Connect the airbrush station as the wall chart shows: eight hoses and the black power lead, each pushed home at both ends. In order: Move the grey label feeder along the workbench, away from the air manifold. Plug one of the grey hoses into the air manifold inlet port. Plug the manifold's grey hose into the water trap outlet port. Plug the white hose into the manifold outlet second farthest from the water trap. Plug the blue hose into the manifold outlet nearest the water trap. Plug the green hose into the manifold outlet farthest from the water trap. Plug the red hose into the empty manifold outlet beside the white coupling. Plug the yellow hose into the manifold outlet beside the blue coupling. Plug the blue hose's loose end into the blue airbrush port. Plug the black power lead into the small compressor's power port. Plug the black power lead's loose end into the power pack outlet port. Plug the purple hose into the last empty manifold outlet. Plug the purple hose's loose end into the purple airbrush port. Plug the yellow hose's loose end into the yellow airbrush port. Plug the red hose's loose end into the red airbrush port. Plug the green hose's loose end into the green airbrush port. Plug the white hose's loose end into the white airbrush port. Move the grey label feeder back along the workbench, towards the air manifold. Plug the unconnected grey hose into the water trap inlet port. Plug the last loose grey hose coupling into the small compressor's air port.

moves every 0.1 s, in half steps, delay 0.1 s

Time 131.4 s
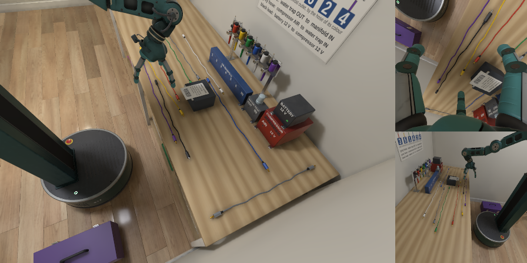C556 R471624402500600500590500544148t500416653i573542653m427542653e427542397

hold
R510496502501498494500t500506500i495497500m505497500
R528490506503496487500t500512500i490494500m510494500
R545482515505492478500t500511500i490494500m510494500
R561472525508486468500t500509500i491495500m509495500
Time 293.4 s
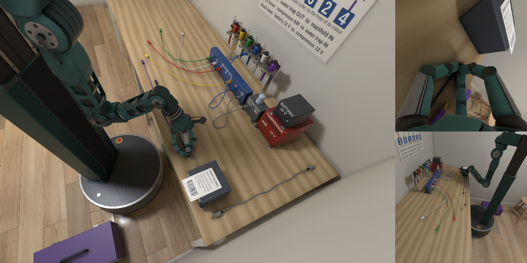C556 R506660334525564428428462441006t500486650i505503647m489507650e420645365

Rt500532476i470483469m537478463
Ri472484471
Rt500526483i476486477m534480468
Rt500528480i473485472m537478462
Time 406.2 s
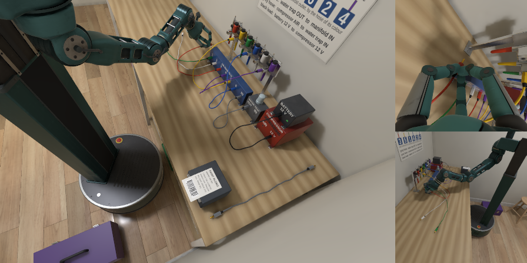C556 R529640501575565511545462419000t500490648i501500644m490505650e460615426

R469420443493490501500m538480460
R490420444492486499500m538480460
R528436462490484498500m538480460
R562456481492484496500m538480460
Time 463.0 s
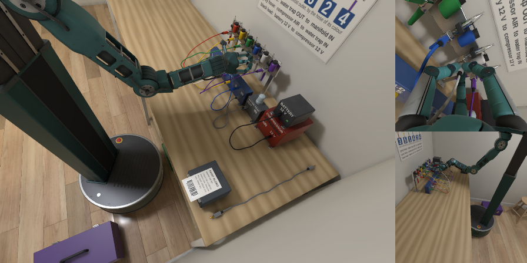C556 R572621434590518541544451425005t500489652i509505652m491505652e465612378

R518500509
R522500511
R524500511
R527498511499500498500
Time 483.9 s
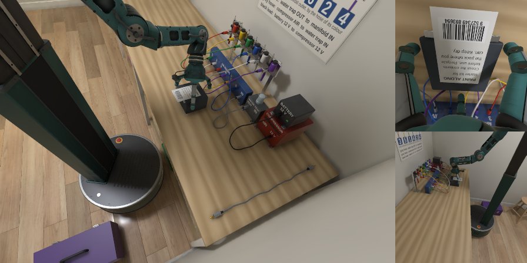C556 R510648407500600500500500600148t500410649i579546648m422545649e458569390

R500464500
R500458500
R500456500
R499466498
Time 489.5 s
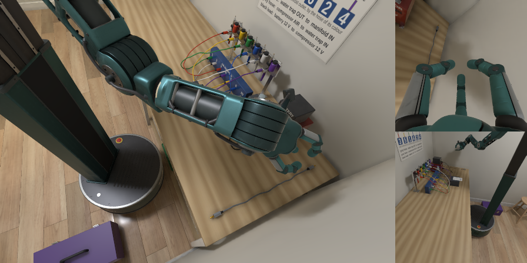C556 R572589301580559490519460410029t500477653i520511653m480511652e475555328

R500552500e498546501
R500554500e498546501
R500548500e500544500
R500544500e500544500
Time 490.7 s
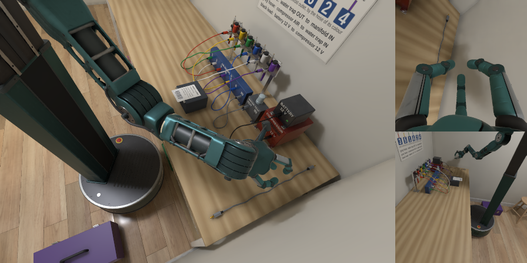C556 R572618301580559490519460410029t500477653i520511653m480511652e475583328

R500544500e500544500
R500544500e500544500
R500544500e500544500
R500544500e500544500
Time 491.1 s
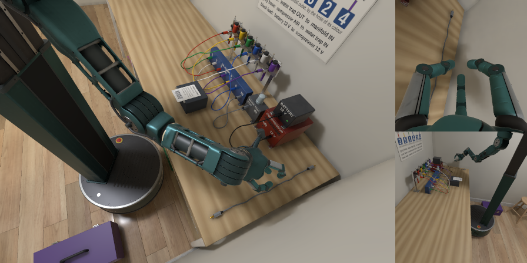C556 R572627301580559490519460410029t500477653i520511653m480511652e475592328

R500542500e500544500
R500544500e500544500
R500542500e500544500
R500544500e500544500
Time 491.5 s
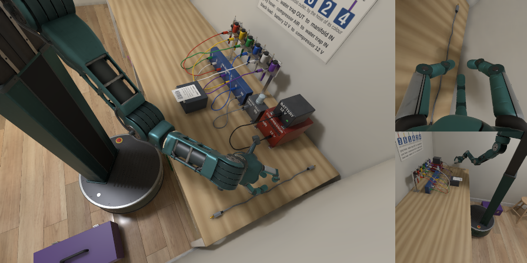C556 R572637301580559490519460410029t500477653i520511653m480511652e475602328

R500544500e500544500
R500544500e500544500
R500542500e500544500
R500538500e500544500
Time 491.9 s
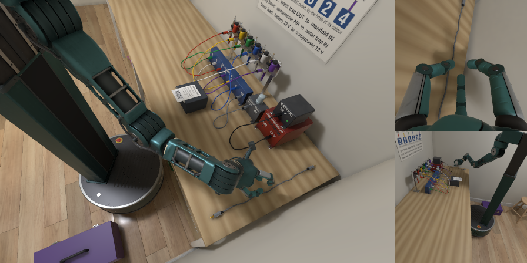C556 R572646301580559490519460410029t500477653i520511653m480511652e475611328

R500530500e500542500
R500520500e500528500
R500510500e500514500
hold
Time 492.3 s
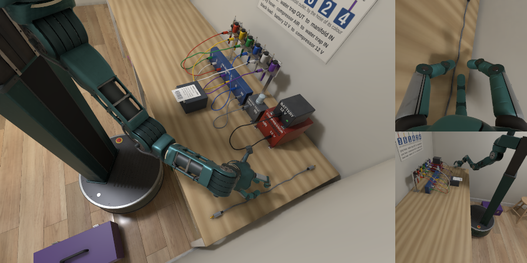C556 R572651301580559490519460410029t500477653i520511653m480511652e475619328

hold
hold
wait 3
R518514493
R535526487
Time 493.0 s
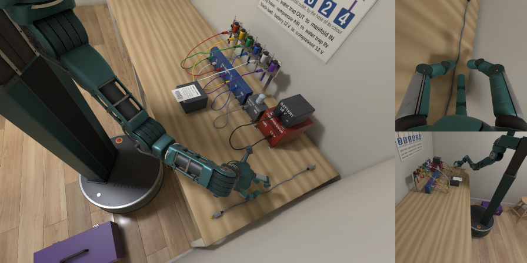C556 R572652301580559490519460410029t500477653i520511653m480511652e475620328

R541530487
R534526491
R522518495
R513510497t500503500i497499500m502499500
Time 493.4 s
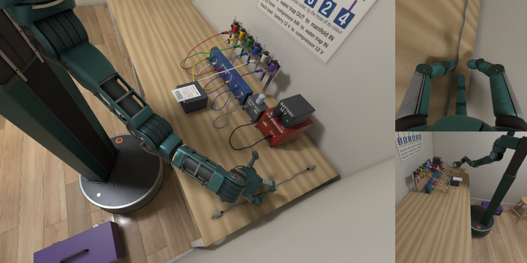C556 R579657298580559490519460410029t500477653i520511653m480511652e481610325

R507508499t500505500i496497500m504498500
R503506500t500505500
R498506501t500505500i495497500m504498500
R498508501t500505500i495497500m504498500
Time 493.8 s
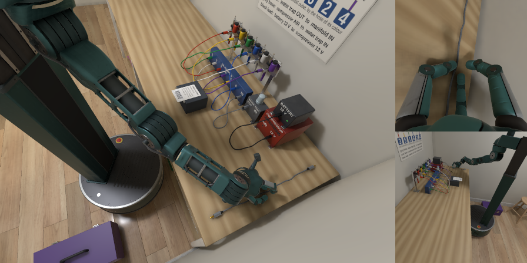C556 R581659298580559490519460410022t500482653i517510653m483510652e484605324

R500508500t500505500i495497500m504498500
Rt500505500i495497500m504498500
R500506500m504498500
Rt500501500i498499499m501500500
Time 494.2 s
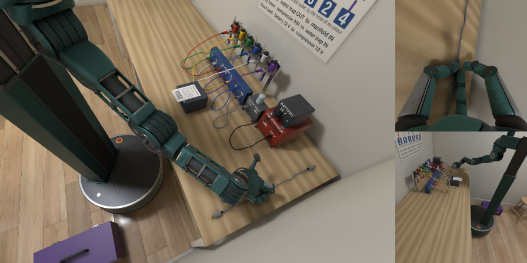C556 R581660298580559490519459411009t500488652i511506653m488507652e484605323

Rt500507497i490494495m508495496
Rt500513493i483490489m515491490
Rt500516491i480488486m519489487
Rt500509495i487493492m511494493
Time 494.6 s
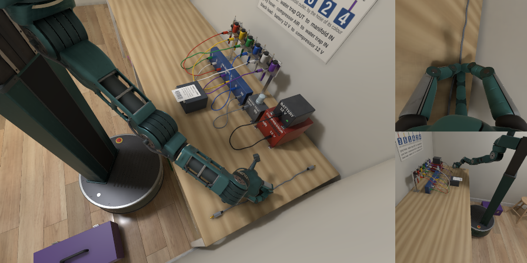C556 R581660298580559490519460410000t500493651i506503651m493504650e484605323

Rt500504498i492496496m505497498
hold
Rm505497497
Rt500506497
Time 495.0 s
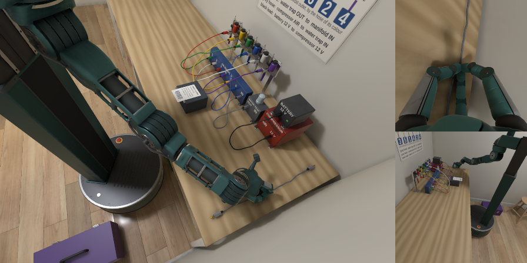C556 R581660298580559490519460410000t500493651i506504651m493504650e484604323

hold
hold
R489500512500504500500
R478500523500506500500
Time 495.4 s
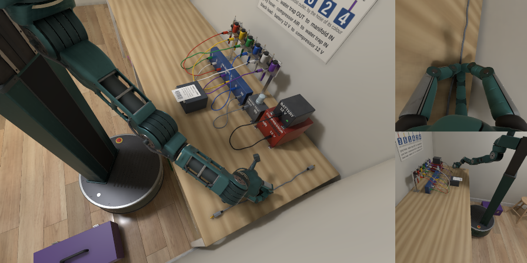C556 R581660298580559490519460410000t500492651i506504651m493504650e484604323

R462502536500508500500t500507497i491495495m507496496
R453502544500508500500t500509496i489493493m509495495
R456502538502508499500t500503501i497499501m501500502
R475502520
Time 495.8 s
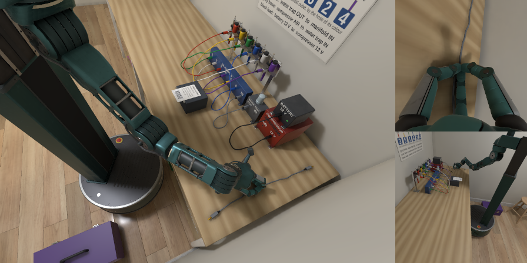C556 R574660304579559486514460410000t500493652i506504651m493504650e475622331

Rt500504500i496498500m502499501
Rt500507499i494496499m504498500
R500500500m505497500
Rt500507498i493496498m506497499
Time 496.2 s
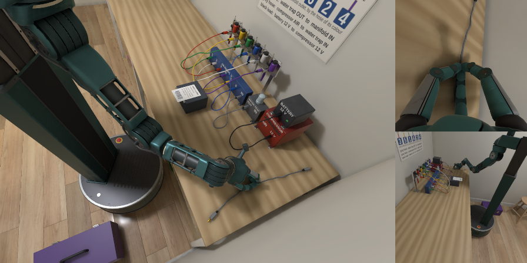C556 R571660307580559485512460409000t500493654i507504655m493504653e471626334

Rt500506497i494497497
Rt500511494i488493493m509495494
Rt500516492i482490489m515492491
Rt500520489i478487484m519489486
Rt500524486i472484479m525486481
hold
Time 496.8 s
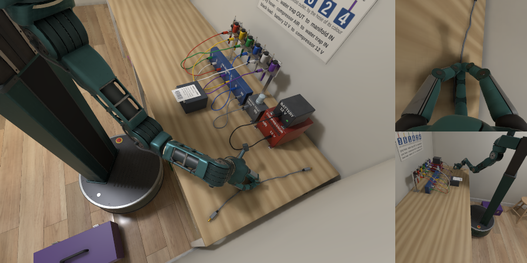C556 R571660307580559485512460409000t500494655i506503655m494503654e471626334

R491502508500502500500m524486482
R478502518497506500500
R465502526497508500500
R454502532500508500500
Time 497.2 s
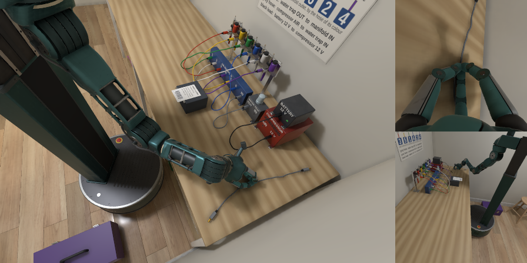C556 R568660309579558482510459409000t500494655i506503655m494503653e469629336

R448502535501508502500
R445502534500510500500
R444502533500510500500
R443502531500510500500
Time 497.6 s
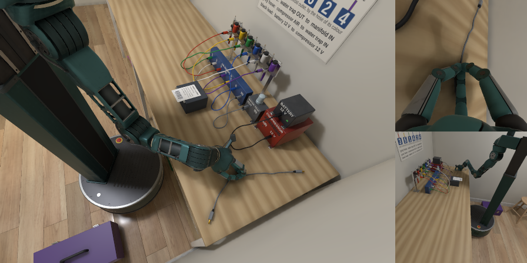C556 R557660315578558477504459409000t500494655i506503655m494503653e460638343

R443502531500510500500
R443502528500510500500
R442502524501508502500
R439502524501508502500
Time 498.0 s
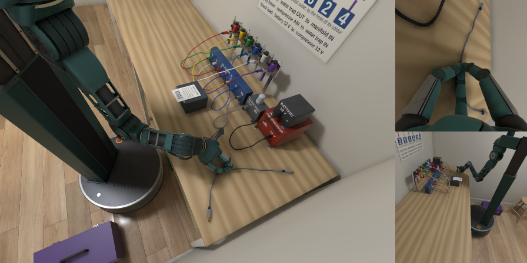C556 R546660321576558472497459409000t500494655i506503655m494503653e449644350

R438502522500510500500
R440502521500510500500
R440502518500510500500
R441504517500510500500
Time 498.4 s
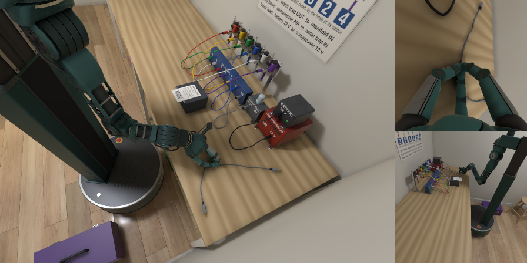C556 R533660326574558467492459409000t500494655i506503655m494503653e438648356

R449502513501508502500
R458502511501506502500t500523486
R474502506t500515490i481489485m516490487
R490500500t500498496i498499494m500500496
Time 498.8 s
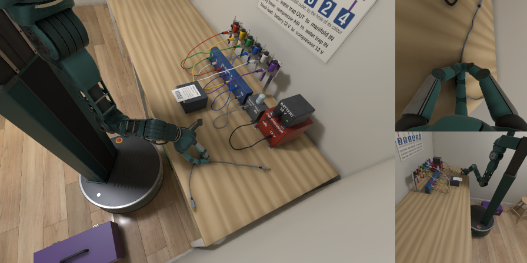C556 R523660328573558464487460409000t500494655i506503655m494503653e429650361

R499498498500502500500t500484498i512507497m488507499
Rt500483499i514508499m485509500
R498494501t500487500m484509501
R494492502t500492501m487508501
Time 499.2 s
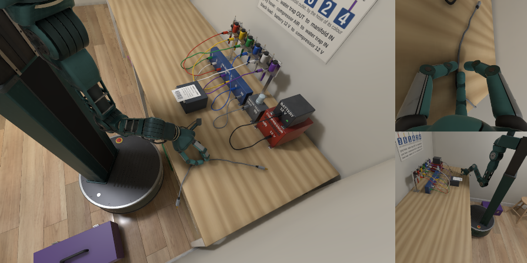C556 R523659328572558463486460410019t500481651i516509652m485508651e427650362

R494484502t500495501m490506501
R494474502t500499500
R513468500500496500500t500501500m500500501
R535470495500492503500m504497501
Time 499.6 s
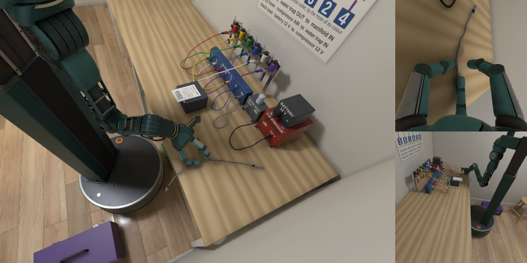C556 R522655329572558463487460410035t500475652i520512653m474515652e428650361

R561474492501490504500m505497500
R576478489503490503500m504498500
R589484489503490503500
R595492487500490503500
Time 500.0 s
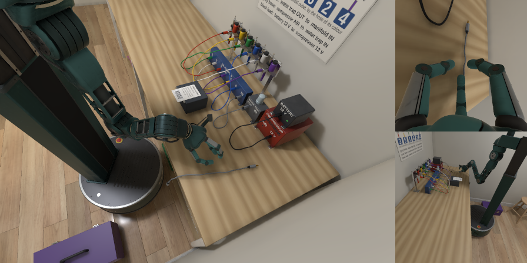C556 R535650327573560469494460408031t500477652i520512653m479512653e441647355

R597498486500490503500
R595502487501490502500
R590504486501490502500
R582508487501490502500
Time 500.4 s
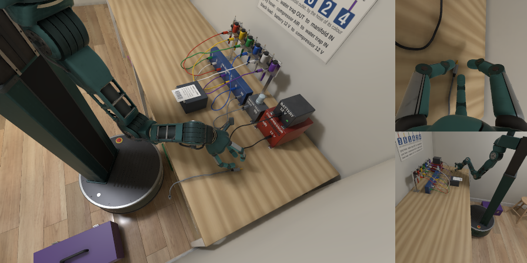C556 R555650325574562474501460408030t500477652i520512653m479512653e458640348

R571510492501492502500
R559510493501492502500
R546508493501492502500
R536508494501494502500
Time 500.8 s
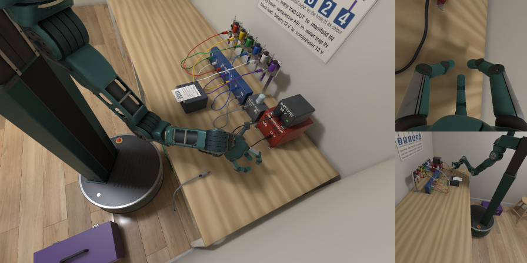C556 R570652323574564479508461408030t500477652i520512653m479512653e470632344

R520506496
hold
hold
hold
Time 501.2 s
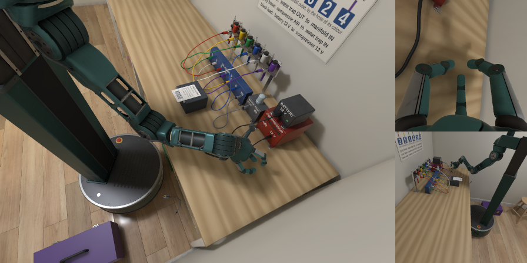C556 R573653322574564481510462408030t500477652i520512653m479512653e474628342

hold
hold
hold
hold
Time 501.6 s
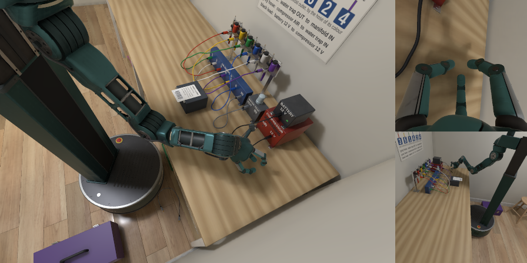C556 R573653322574564481509462408030t500477652i520512653m479512653e474628342

hold
hold
hold
hold
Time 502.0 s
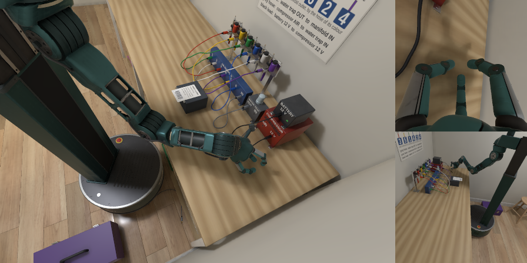C556 R573653322574564481509462408030t500477652i520512653m479512653e474628342

hold
R488488492500502503500
R474476480500504503500
R455466467503510503500
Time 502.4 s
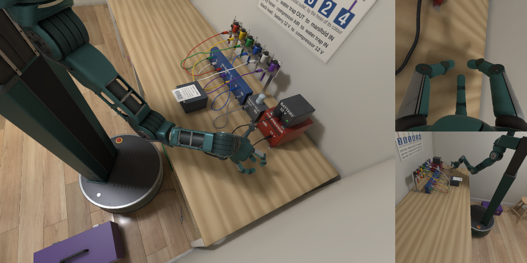C556 R572651321574565480509462408030t500477652i520512653m479512653e474628342

R442466460503514503500
R430466449503520503500
R422472442502526506500
R417478439504532505500
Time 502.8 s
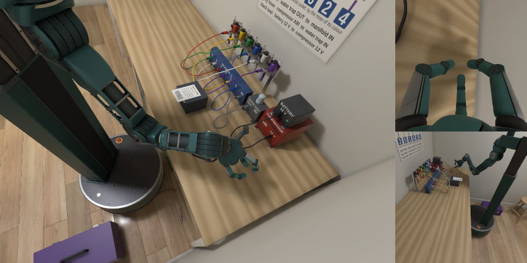C556 R559644312570567473499464407030t500477652i520512653m479512653e469631339

R414484439505534503500
R411488441504536502500
R410490444504538502500
R410496450504538502500
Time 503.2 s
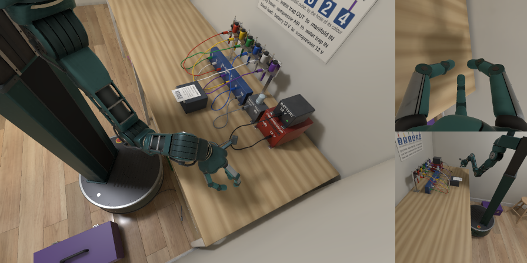C556 R540641299560569459477466409030t500477652i520512653m479512653e460635337

R411498451507538502500
R412502453507538502500
R412504455507538502500
R413508457508536501500
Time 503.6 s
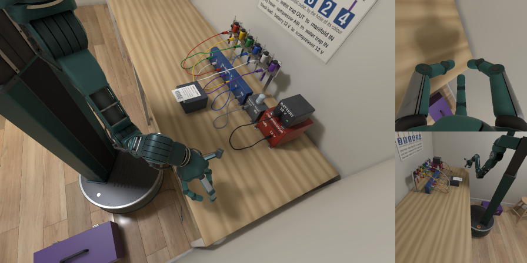C556 R521641288546572448453470417030t500477652i520512653m479512653e452639337

R416510460508536501500
R417514462510538502500
R418516463510538502500
R423526465511536504500
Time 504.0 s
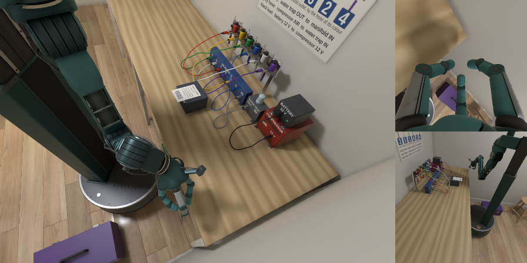C556 R502643279531576443432475431030t500477652i520512653m479512653e445642337

R428536468513536503500
R434548473514536501500
R438560478514536501500
R442572483515534503500
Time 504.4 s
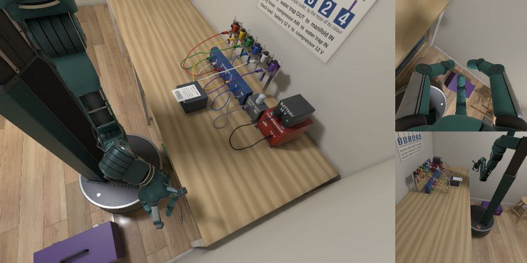C556 R487652273515582445417480448030t500477652i520512653m479512653e438644338

R445582486514534504500
R447590492514532504500
R449592498513530503500
R453590505511528504500
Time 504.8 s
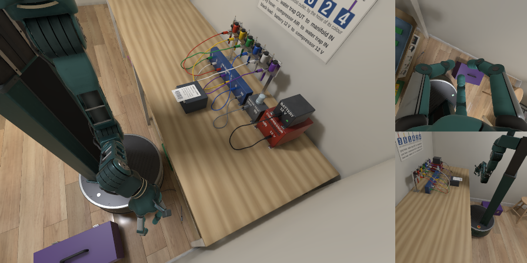C556 R475670271500588452407483467030t500477652i520512653m479512653e432647344

R455588508509526505500
R460578512508520506500
R467564514507516505500
R475550513505512503500
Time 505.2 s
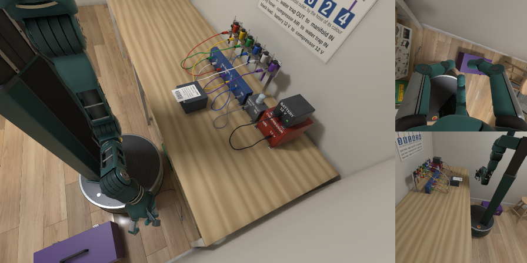C556 R466688273489591459403481482030t500477652i520512653m479512653e428649350

R482536510503508503500
R491520505
hold
R500500500
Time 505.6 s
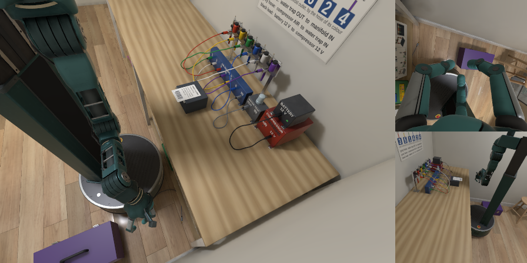C556 R462694274486591462403479487030t500477652i520512653m479512653e426649353

hold
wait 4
R503510495500494500500
R508524488498486501500
R513538481497480503500
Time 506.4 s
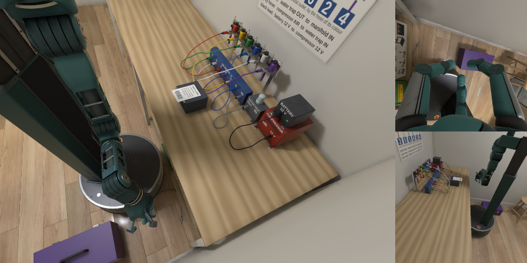C556 R463696274487591461403479484030t500477652i520512653m479512653e427649353

R519548479496474501500
R522558480496468501500
R526562481494464499500
R529566484493464498500
